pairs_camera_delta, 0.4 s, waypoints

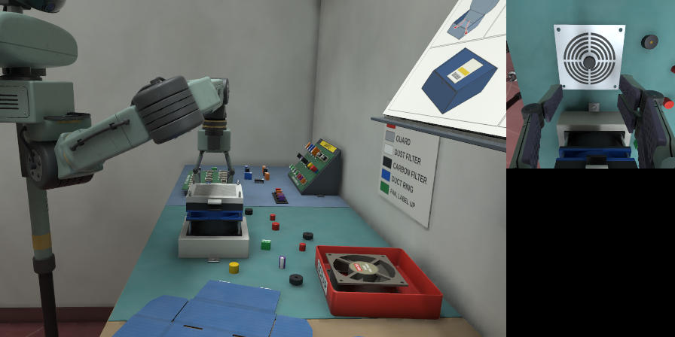R -106 42 1057, -3 98 20, 100 2 8, 70. Base. Camera 366, 3 -98 -21

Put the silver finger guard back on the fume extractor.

position x=-4 y=+21 z=+24 rotation rx=+0.7 ry=+0.0 rz=+0.2 grip=-28
